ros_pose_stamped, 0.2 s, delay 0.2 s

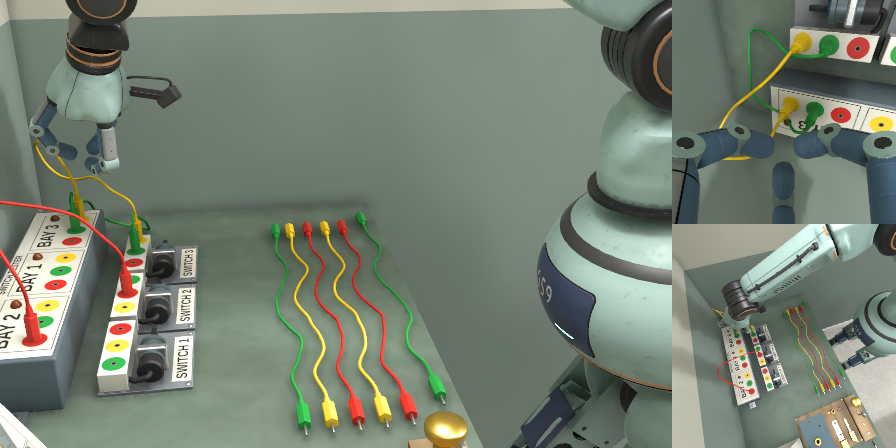R 628 -183 156, 23 -35 -91, 48 85 -21, 18, tips 0 -17 133, 15 8 133, -15 8 133. Base. Camera 455 749 483, -14 -90 -42, -99 15 0
pose: {position: {x: 0.6276, y: -0.1833, z: 0.1563}, orientation: {x: 0.230, y: 0.949, z: -0.148, w: 0.156}}
gripper: {position: 0.0179}
thumb: {thumb_x: 0.0000, thumb_y: -0.0169, thumb_z: 0.1330}
index: {index_x: 0.0147, index_y: 0.0084, index_z: 0.1325}
middle: {middle_x: -0.0150, middle_y: 0.0082, middle_z: 0.1330}
base: {forward: 0.0000, left: 0.0000, turn_left: 0.000}

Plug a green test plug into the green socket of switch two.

pose: {position: {x: 0.5852, y: -0.1535, z: 0.2216}, orientation: {x: 0.234, y: 0.949, z: -0.154, w: 0.148}}
gripper: {position: 0.0195}
thumb: {thumb_x: 0.0000, thumb_y: -0.0188, thumb_z: 0.1330}
index: {index_x: 0.0163, index_y: 0.0094, index_z: 0.1325}
middle: {middle_x: -0.0161, middle_y: 0.0093, middle_z: 0.1328}
base: {forward: 0.0000, left: -0.0001, turn_left: 0.000}
